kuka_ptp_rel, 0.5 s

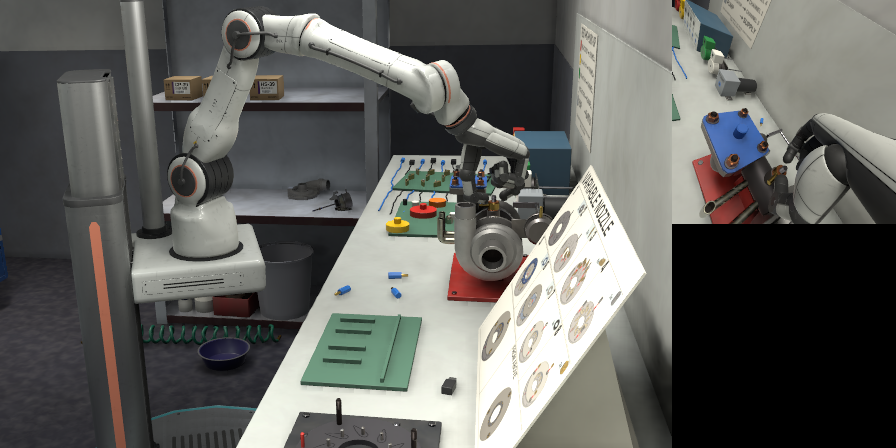R joints 40 21 87 24 58 -85, 637 -324 986, 6 1 -100, 99 15 6, 12, tips 25 43 154, 25 90 157, 9 62 97, -14 59 84, -31 58 76. Torso joints 427. Base. Camera 27 -1835 1450, 17 94 -30, 98 -19 -3

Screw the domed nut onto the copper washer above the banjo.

PTP_REL {A1 0.03, A2 -0.32, A3 -0.96, A4 -1.04, A5 1.21, A6 0.66}
GRIP(13.2)
SET_middle({middle_x 0.0, middle_y -0.8, middle_z 5.6})
SET_ring({ring_x 0.5, ring_y -3.1, ring_z 7.1})
SET_little({little_x 0.3, little_y -1.7, little_z 4.9})
